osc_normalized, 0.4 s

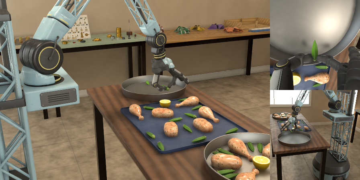R 708 139 57, 23 0 -97, 97 1 23, 10, tips 0 -19 158, 30 111 168, 0 15 160, -30 110 168. Base. Camera -92 -1344 604, 36 88 -31, 92 -39 -3

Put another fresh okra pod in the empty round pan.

[-0.001, 0.001, -0.174, 0.000, -0.001, -0.016, 1.00, 0.000, 0.000, 0.000, 0.000, 0.000, 0.000, 0.000, 0.000, 0.000, 0.000, 0.000, 0.000, 0.000, 0.000, 0.000]
